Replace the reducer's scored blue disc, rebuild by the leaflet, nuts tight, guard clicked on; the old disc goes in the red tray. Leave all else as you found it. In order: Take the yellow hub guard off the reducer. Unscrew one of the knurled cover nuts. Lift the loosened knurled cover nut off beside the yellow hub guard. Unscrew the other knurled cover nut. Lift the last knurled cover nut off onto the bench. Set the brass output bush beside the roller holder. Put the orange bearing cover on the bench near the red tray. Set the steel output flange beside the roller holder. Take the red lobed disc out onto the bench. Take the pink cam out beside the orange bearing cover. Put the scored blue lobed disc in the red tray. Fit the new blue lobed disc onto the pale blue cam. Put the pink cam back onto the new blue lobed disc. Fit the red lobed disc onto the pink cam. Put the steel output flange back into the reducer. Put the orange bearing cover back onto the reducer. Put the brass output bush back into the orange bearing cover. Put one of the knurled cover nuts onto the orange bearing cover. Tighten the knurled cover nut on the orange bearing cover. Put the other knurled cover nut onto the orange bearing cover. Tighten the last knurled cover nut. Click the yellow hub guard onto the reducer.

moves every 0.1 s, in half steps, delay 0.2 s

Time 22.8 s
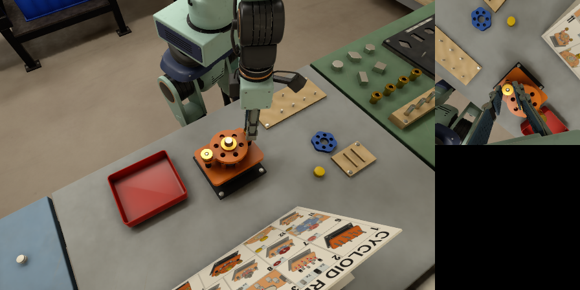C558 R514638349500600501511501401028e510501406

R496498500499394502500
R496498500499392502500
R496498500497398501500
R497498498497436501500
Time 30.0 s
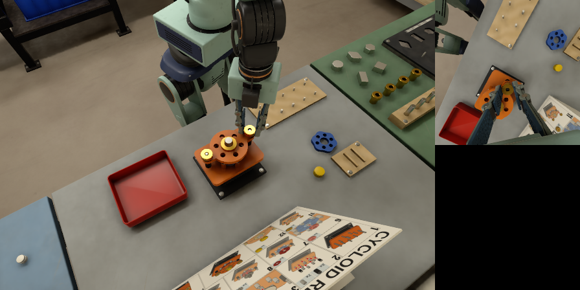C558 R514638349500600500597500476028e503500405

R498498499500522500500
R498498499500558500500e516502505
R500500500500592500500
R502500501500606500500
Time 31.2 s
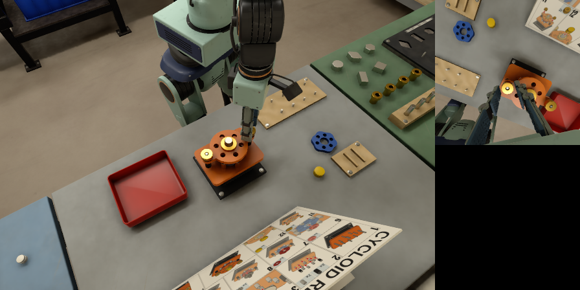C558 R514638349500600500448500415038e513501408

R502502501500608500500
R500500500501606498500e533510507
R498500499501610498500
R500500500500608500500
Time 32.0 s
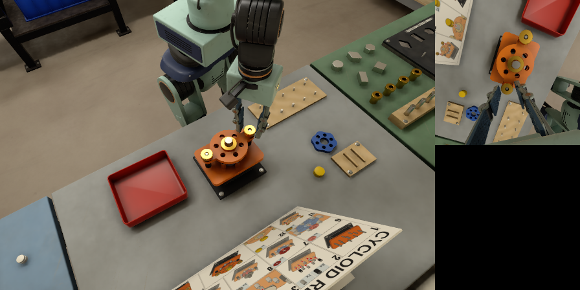C558 R513638349500600500413500550038e525505410

R500500500500608500500
R499502502500608500500
R500502500500608500500
R500500500501606498500e554538506
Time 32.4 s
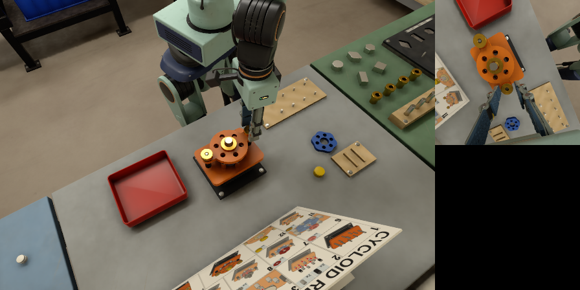C558 R513638349500600500479500598038e536510412

R500500500501608498500
R500500500500608500500
R500500500500602500500
R500502500500562500500
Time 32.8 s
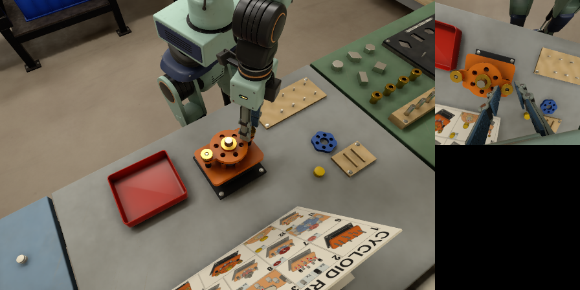C558 R513638349500600500558500581038e547518413

hold
hold
hold
R500500500500492500462
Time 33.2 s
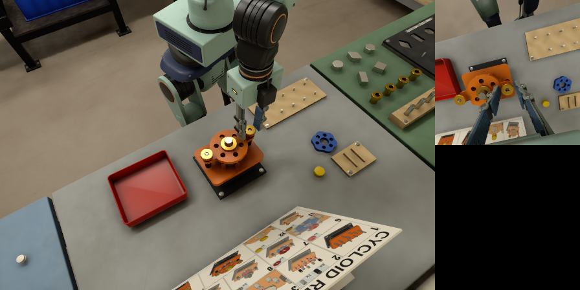C558 R513638349500600500584501554038e554523414

R500500500500478500500
R500500500500444500500
R500500500502410501500
R502500501502392501500e455464495
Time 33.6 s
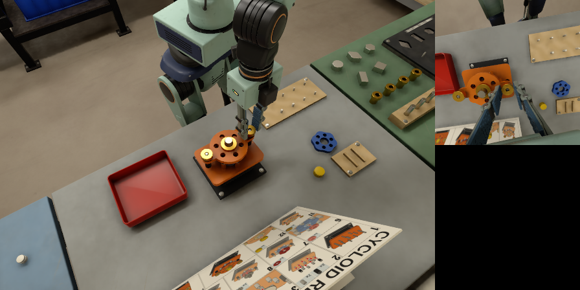C558 R513638349499600500576501565028e552522414

R501498503500392500500
R501498503501392498500
R501498503501390498500
R501498503500392500500e451470493
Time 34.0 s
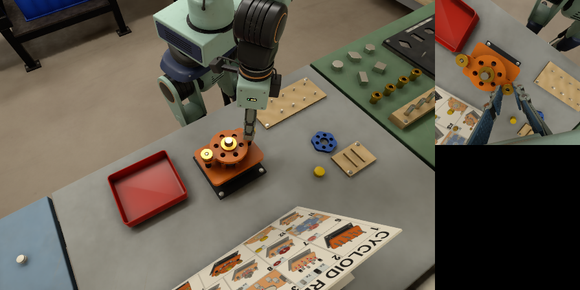C558 R513638349499600500496500600027e540512412

R501498503500392500500
R501498503500392500500
R501498503500392500500
R501498503502394501500
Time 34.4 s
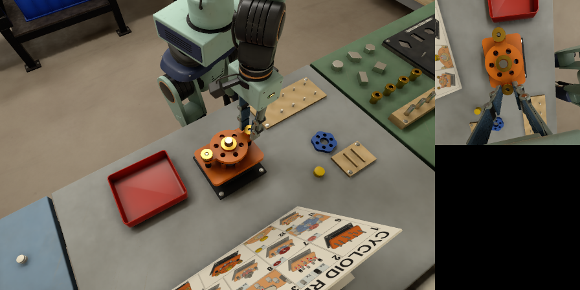C558 R513638349499600500431500572027e532508411

R500498504502392501500e464488495
R500498504502390501500
R498498503502392501500
R498498503502392501500
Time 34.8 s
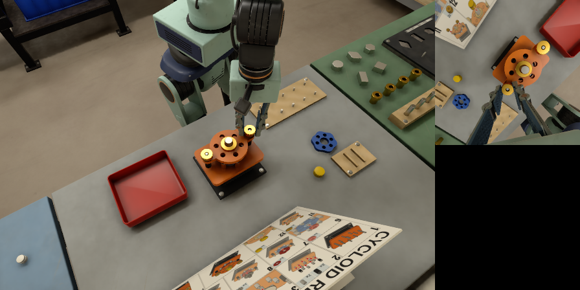C558 R514638349500600500400500497027e522504409

R498498503499394502500
R498498503499394502500
R498498503501392503500
R496498502501392503500
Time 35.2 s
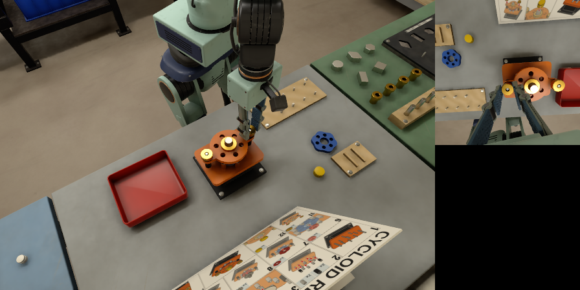C558 R514638349500600500434500425027e515502408

R496498502499390502500e482496499
R496498502499390502500
R496498502499390502500
R497498501499394502500
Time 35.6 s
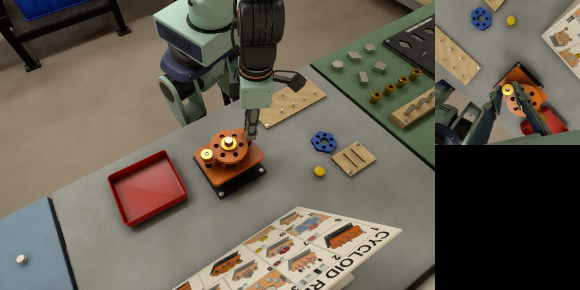C558 R514638349500600500523500403027e509501407

R497498501499392502500
R496498500499392502500
R496498500499400502500
R497498501499438502500
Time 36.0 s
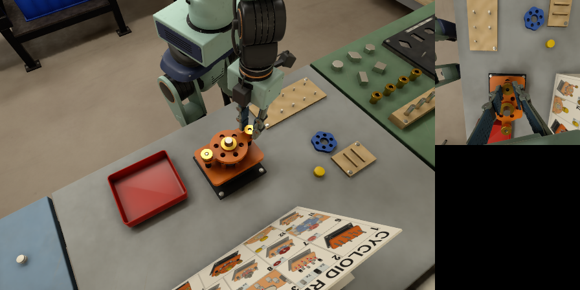C558 R514638349500600500581500441027e506500406

R497498501500478500500
hold
hold
R498498499500510500511
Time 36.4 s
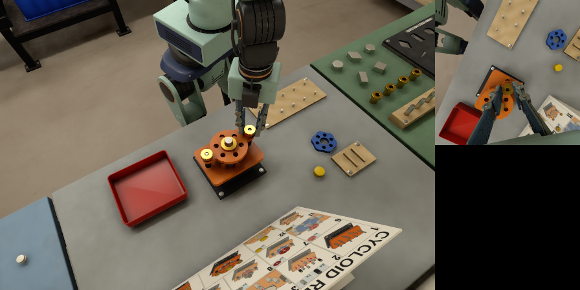C558 R514638349500600500597500477027e503500405

R498498499500524500500
R497498501500558500500
R499500502500590500500
R502500501500606500500e525504505
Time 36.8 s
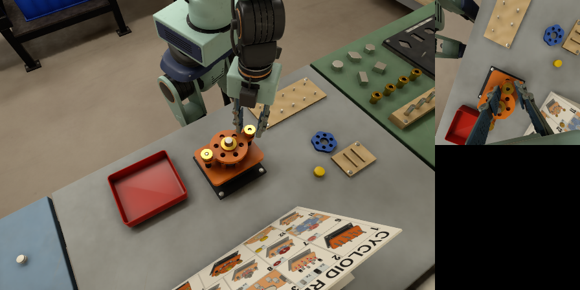C558 R513638349500600500593500463039e503500405

R500500500501610498500
R500500500501608498500
R500500500500608500500
R500500500500608500500
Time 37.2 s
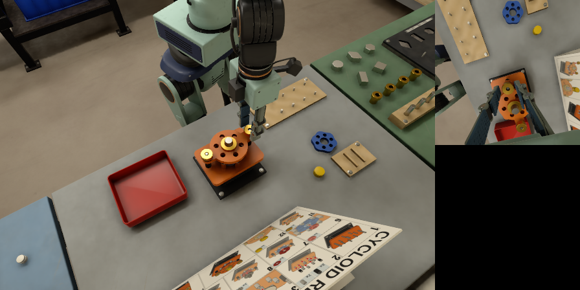C558 R513637349500600500538500408038e507500407

R500502500501608498500
R500502500501606498500e529506503
R500500500500606500500
R502500501500608500500
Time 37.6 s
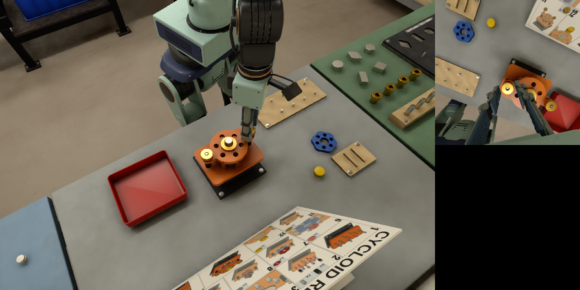C558 R513638349500600500458500409038e511501407

R500500500501610498500
R500500500501608498500
R500500500500606500500e537512508
R502500501500608500500
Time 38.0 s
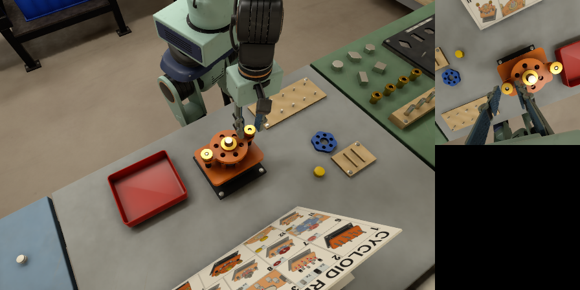C558 R513637349500600500404500470038e517502409

R502500501501608498500
R500502500501608498500
R498502499500608500500e549520507
R500500500500608500500
